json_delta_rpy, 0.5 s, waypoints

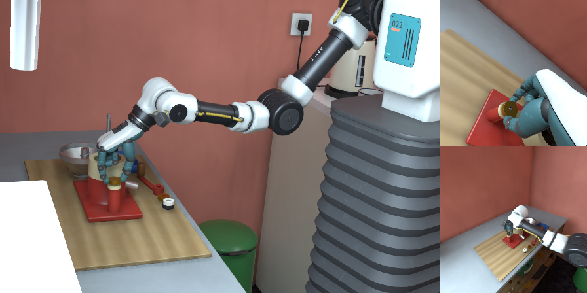R 607 -331 108, 0 0 -100, 96 -29 0, 13, tips 12 26 124, 15 64 125, 6 45 63, -10 43 56, -22 42 51. Base. Camera 1273 969 714, -56 -76 -33, -82 57 8

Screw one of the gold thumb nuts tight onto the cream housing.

{"arm": {"position": {"x": -0.3, "y": -0.3, "z": 0.0}, "rotation": {"roll": 0.0, "pitch": 0.0, "yaw": -0.2}, "grip": 0.29, "thumb": {"thumb_x": 2.1, "thumb_y": -8.1, "thumb_z": 0.1}, "index": {"index_x": 0.0, "index_y": 11.8, "index_z": 0.1}, "middle": {"middle_x": 0.0, "middle_y": -2.0, "middle_z": 8.3}, "ring": {"ring_x": 0.0, "ring_y": -1.2, "ring_z": 5.4}, "little": {"little_x": 0.9, "little_y": -2.2, "little_z": 5.2}}, "base": {"forward": 0.0, "left": -0.1, "turn_left": 0.0}}
